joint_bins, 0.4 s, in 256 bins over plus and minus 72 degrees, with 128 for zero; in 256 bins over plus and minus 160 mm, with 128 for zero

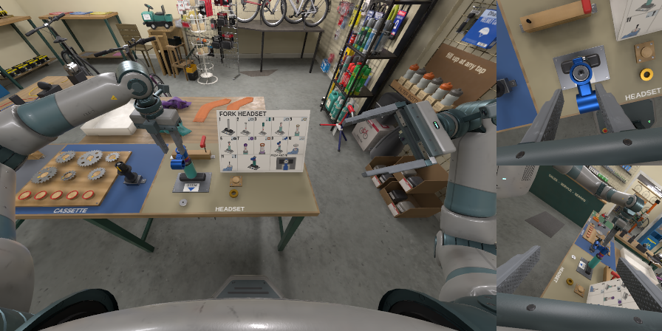R joints 25 45 14 115 130 -97 116, 432 -274 390, -9 96 -27, 89 19 40, 128. L joints 81 51 -73 112 -95 99 55, 576 278 236, 6 -1 -100, -9 -100 0, 53. Torso joints 803. Base. Head 0 50. Camera 134 -2 674, 64 0 -77, 0 -100 0

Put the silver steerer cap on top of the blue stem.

128 128 128 127 128 128 128 255 115 151 131 159 115 108 111 120 128 128 128 128 128 128
